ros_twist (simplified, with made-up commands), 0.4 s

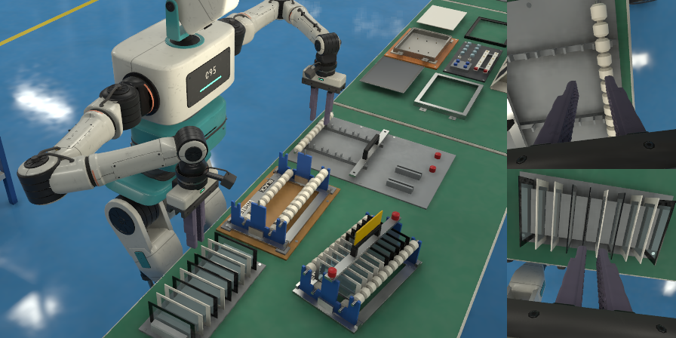R 340 -355 174, 0 0 -100, 0 -100 0, 15. L 309 387 100, 0 0 -100, -100 0 0, 37. Base. Camera 937 -1163 1116, -39 70 -60, 86 51 3

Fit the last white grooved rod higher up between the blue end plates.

right_twist: {linear: {x: 0.000, y: 0.000, z: 0.000}, angular: {x: 0.00, y: 0.00, z: 0.00}}
right_gripper: {position: 0.015}
left_twist: {linear: {x: -0.050, y: 0.063, z: -0.078}, angular: {x: 0.00, y: 0.00, z: 0.00}}
left_gripper: {position: 0.037}
cmd_vel: {linear: {x: 0.000, y: 0.000}, angular: {z: 0.000}}
